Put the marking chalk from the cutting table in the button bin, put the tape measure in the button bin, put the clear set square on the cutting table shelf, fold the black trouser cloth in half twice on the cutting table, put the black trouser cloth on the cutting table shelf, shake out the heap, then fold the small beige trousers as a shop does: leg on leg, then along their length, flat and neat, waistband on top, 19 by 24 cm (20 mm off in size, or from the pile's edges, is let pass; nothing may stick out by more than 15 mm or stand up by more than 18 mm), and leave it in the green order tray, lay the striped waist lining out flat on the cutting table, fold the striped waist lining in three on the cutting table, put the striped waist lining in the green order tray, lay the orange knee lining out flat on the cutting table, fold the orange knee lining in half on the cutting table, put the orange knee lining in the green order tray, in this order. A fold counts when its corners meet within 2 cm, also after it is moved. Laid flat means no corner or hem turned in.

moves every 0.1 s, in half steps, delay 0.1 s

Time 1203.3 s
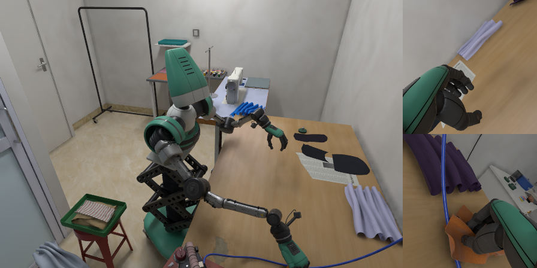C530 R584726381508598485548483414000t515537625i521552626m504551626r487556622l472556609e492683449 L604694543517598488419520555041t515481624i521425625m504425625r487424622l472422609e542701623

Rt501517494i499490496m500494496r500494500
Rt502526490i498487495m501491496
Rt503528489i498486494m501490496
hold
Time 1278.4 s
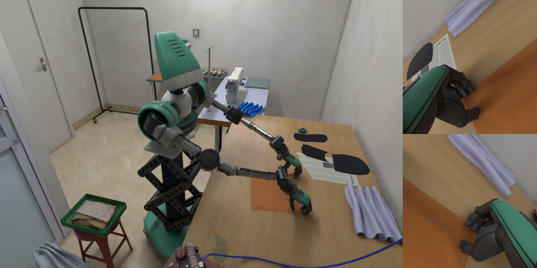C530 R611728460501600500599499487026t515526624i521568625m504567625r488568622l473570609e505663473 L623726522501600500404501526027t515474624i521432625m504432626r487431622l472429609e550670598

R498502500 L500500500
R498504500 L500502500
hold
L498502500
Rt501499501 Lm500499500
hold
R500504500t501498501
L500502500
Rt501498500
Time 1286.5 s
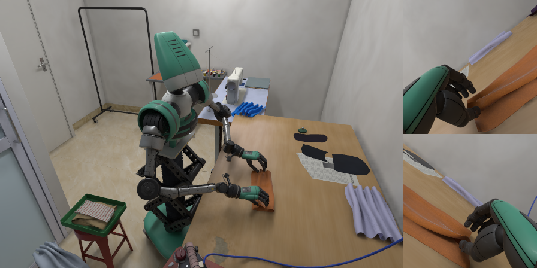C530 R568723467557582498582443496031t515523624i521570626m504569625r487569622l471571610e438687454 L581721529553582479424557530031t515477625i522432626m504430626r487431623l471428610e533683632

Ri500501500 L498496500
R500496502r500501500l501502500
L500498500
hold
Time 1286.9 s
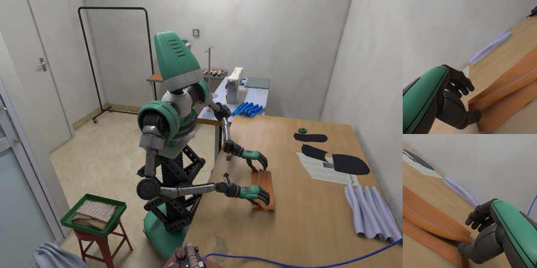C530 R568722468557582498582443496037t515521624i521573626m504572625r487573622l472575609e438687454 L581721529553582479424557530036t515479625i521428625m505428625r488427622l472425609e533683632

hold
R500490500501500506500e508484481 L500490500500500504500
R502480500501500512500e518466464 L500482500503500512500
R502470500500500522500 L502472500508498521500
R502464502501500528500 L504464500511500527500
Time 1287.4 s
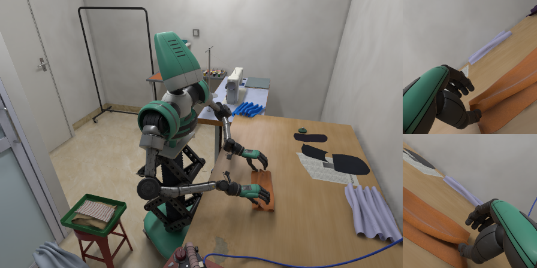C530 R568721468554584498584446496036t515521624i521572626m504572625r487573622l472575609e440684450 L581719529550584480422554531036t515479625i521428625m505428625r488427622l472425609e534682632

R500462500501500532500 L502460498511500529500
R500464502501500530500 L502460500511500527500
R500470502501500526500 L500468498508500523500
R500476500500498518500 L500478500506500517500
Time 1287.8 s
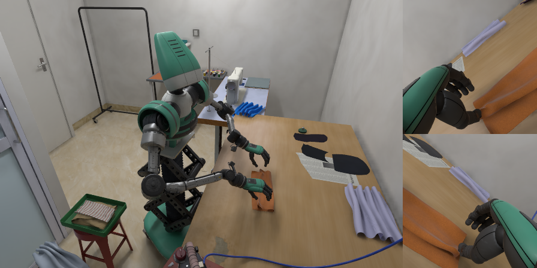C530 R568714467537593499593463495036t515521624i521572626m504572625r487573622l472575609e448673442 L581713529535593487413537534036t515479625i521428625m505428625r488427622l472425609e539678630

R500486500499498510500 L500488500505500510500
R500496500500500504500 L500494500e508492499
L500498500500500500500
R500498500
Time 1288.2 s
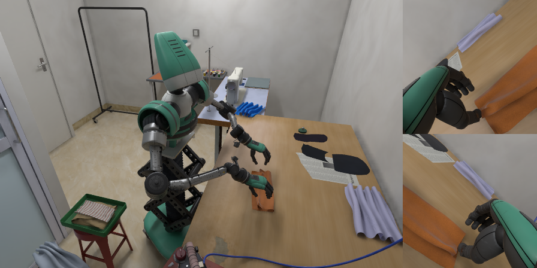C530 R567711468526597499597474496036t515521624i521572626m504572625r487573622l472575609e451671440 L580709529524597491410526535036t515479625i521428625m505428625r488427622l472425609e541676628

Rt500502500i500496500m500497500r500497500l500497500 Lt500496500i500503500m499502500r500503500l500503500
R504504502500500504500t500508500i500494500m500491500r500491500l500492500 L506506497500500504500t500494500i500508500m499508500r500505500l500506500
R510512501501500508500t500510500i500494500m500495500r500495500l500493500 L514514495503498508500t500494500i500505500m500509500r500505500
R518520502499502512500t500506500i500494500m500495500r500495500l500495500 L521520490505496512500t500495500i500505500m500504500r500505500l501505500
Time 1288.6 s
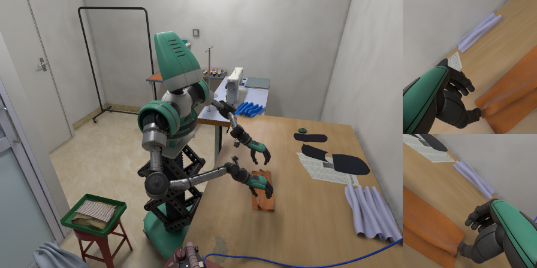C530 R568711468525597499597475495031t515523624i521569626m504569625r487570622l472572609e452671440 L581709529523597491410525535030t515476625i521431625m504430625r488430622l472428609e541676628

R524526503500502516500t500503500i500495500m500496500r500496500l500496500 L527526487505494514500t500495500i500504500m500503500r500505500l501505500
R527530505500502518500t500499500i500498500m500499500 L531530487506494515500t500496499i500502500m500501500r500504500
R525528505502502518500t500508498i500495498m500497499 L529530489506496517500t501487496i500507498m500504499r500503500l500502500
R517532504502502516500t500501500i500499500m500499500 L519532492506496517500t500497499i500502499m500501500
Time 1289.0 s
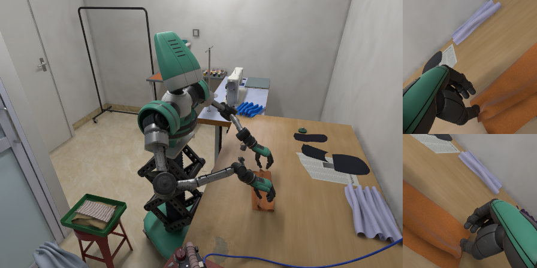C530 R572716468514599499599486494019t515529624i521563626m504563625r487563622l472565609e460673443 L586715527514599496407515533018t515470624i521436625m504436625r488436622l473434609e543677622

R508536501500500516500t500503499i500497499 L510534495506496515500t501491497i500506498m500502499
R502532500499500514500t501509497i500494498m500497499 L502530498503496512500t499506502i500498501m500499501
R502522500501500508500t500499501i500501500m500499500 L500522500503498508500t500500501i500500501m500501500
R500512500500500504500t500502500i500499500m500499499 L500512502t500494498i500503499m500503499
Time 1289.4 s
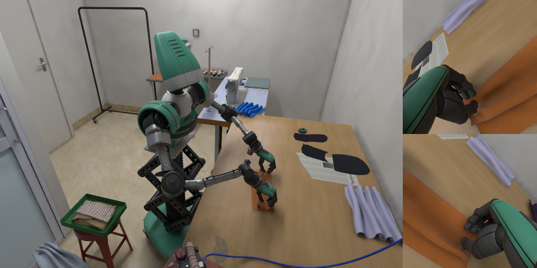C530 R574724469502600500600498494011t516534623i521559624m504562625r487562622l472565609e467675447 L588722526502600500405502530008t516462622i521441624m504438624r488437622l473435609e543678617

Rt500505499i500498500m500498500 L500502500500500502500t500503501i500498500m500500501
R500498500t499497501i500502501m500501501 Li500497501m500499501
Rm500501501
Lm500499500
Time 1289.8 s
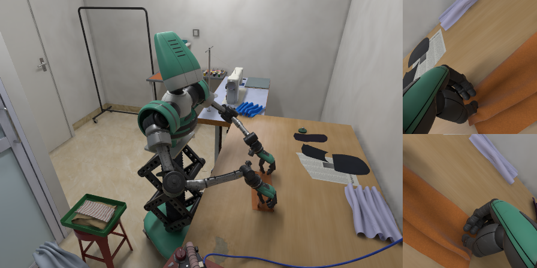C530 R574725469500600500600500494005t516538622i521558624m504560625r487562622l472565609e468675447 L588723526500600500405500530011t515465623i521439625m504439625r488437622l473435609e543678617

hold
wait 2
R500500500t500494500i500505500m500505500r500505500l500505500 Lt500503500i500498500m500497500r500497500l500497500
Ri500506500m500506500r500506500l500506500 L498502502
R502502500 Lt500503500
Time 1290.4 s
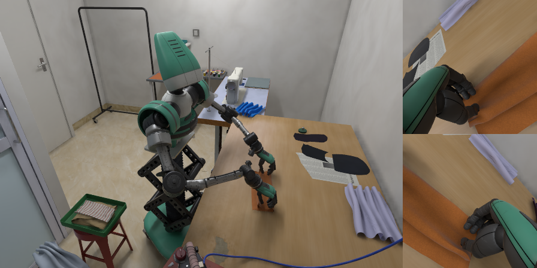C530 R574725469500600500600500494016t515531624i521562625m504562625r487563622l472565609e468675447 L588723526500600500405500530016t515469624i521437626m504437625r488437622l473434609e543678617

L498502500i500499500
R502500500
hold
hold
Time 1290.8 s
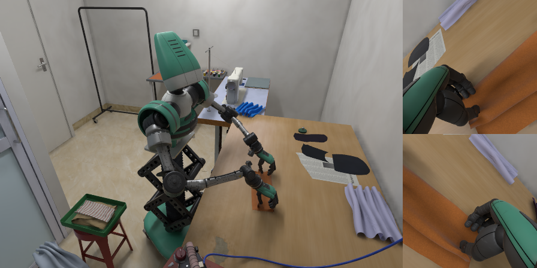C530 R574725469500600500600500494026t514527624i521567625m504567626r487568622l472570609e468675447 L588724526500600500405500530021t515471624i521435626m504435625r488434622l473432609e543678617

hold
R500504500 L500504500
R500508500 L500508500
R498508500
hold
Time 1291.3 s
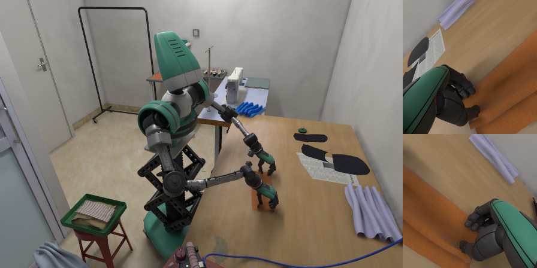C530 R575726469500600500600500494026t514526624i521567625m504567626r487568622l472570609e468675448 L588725526500600500405500530021t515471624i521435626m504435625r488434622l473432609e543678617

hold
hold
R500500500 L500502500
R500502500
hold
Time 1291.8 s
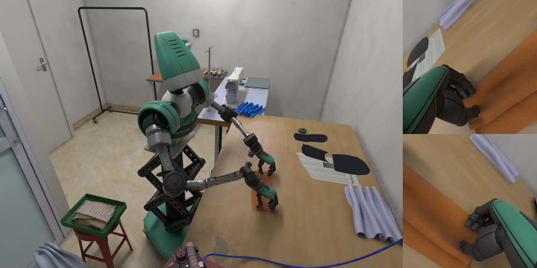C530 R574727469500600500600500494026t514526624i521567625m504567626r487568622l472570609e468676448 L588725526500600500405500530021t515471624i521435626m504435625r488434622l473432609e543678617

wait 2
R500500500 L498502500
R500502500
L500502500
hold
